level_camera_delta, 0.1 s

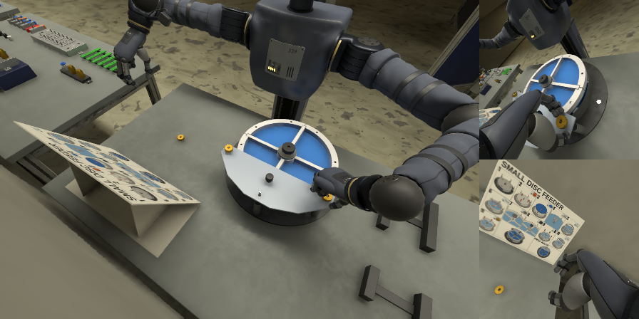R -309 400 619, 0 100 0, -67 0 -74, 36, tips 15 21 124, 24 72 125, 6 72 125, -10 40 66, -22 39 60. L 238 510 265, 0 100 0, 33 0 -94, 35, tips 15 -21 124, 24 -72 125, 6 -72 125, -10 -41 63, -21 -39 57. Base. Camera 641, 1 80 60, 100 -1 0

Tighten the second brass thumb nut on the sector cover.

R501499500500500500501t500500500m499500500r500500500l500500500 L502500501500449500501t500500500i500500500m500500500r500500501l500500501 B500500500
